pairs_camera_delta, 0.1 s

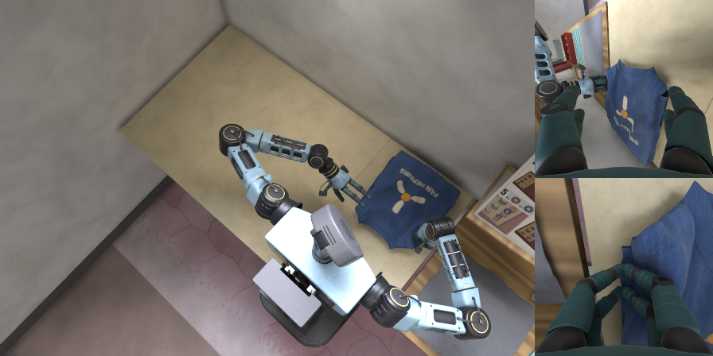R 592 233 1628, 7 31 95, -75 -61 26, 0, tips 19 -4 131, 19 5 132, -19 3 132, -19 -6 132. L 320 73 1570, 65 67 35, -39 -10 91, 112, tips 19 66 131, 19 -66 131, -19 -66 131, -19 66 131. Base. Camera 1700, -9 -33 -94

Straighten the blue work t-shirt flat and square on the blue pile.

R: position x=-2 y=-2 z=+0 rotation rx=-4.9 ry=+5.2 rz=-1.3 thumb thumb_x=+0 thumb_y=+31 thumb_z=-24 index index_x=+0 index_y=-44 index_z=-41 middle middle_x=+0 middle_y=-43 middle_z=-41 ring ring_x=+0 ring_y=+45 ring_z=-42 | L: position x=+0 y=+0 z=+0 thumb thumb_x=+0 thumb_y=-1 thumb_z=+0 index index_x=+0 index_y=+1 index_z=+0 middle middle_x=+0 middle_y=+0 middle_z=+0 ring ring_x=+0 ring_y=+0 ring_z=+0 | base forward=+0 left=+0 turn_left=+0.0
